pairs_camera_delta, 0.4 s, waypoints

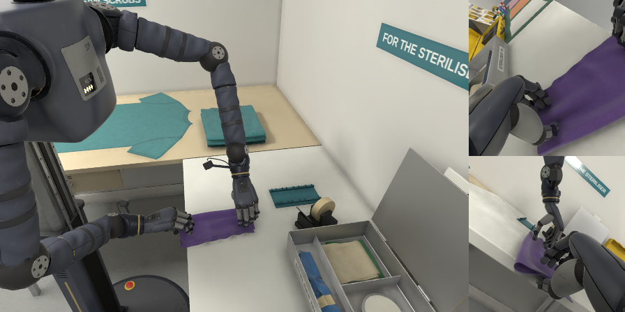R -158 230 996, 63 54 57, 73 -66 -19, 20, tips 15 30 123, 21 63 125, 4 65 125, -13 62 122, -28 64 109. L 19 206 1030, 2 84 54, -20 -53 82, 34, tips 15 -24 124, 21 -72 125, 4 -73 125, -12 -67 121, -28 -69 109. Base. Camera 1611, -1 -83 -56

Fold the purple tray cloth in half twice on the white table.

R: position x=+0 y=-9 z=-6 rotation rx=+0.1 ry=+0.0 rz=+0.0 grip=-2 thumb thumb_x=+0 thumb_y=+0 thumb_z=+1 index index_x=+0 index_y=+0 index_z=+0 middle middle_x=+0 middle_y=-1 middle_z=+0 ring ring_x=+0 ring_y=-2 ring_z=+0 little little_x=+0 little_y=-1 little_z=+0 | L: position x=-1 y=+1 z=+2 rotation rx=+0.2 ry=-0.1 rz=+0.1 grip=+1 thumb thumb_x=+0 thumb_y=+2 thumb_z=+1 index index_x=+0 index_y=+0 index_z=+0 middle middle_x=+0 middle_y=-1 middle_z=+0 ring ring_x=+0 ring_y=+0 ring_z=+0 little little_x=+0 little_y=+0 little_z=+0 | base forward=+0 left=+0 turn_left=+0.0
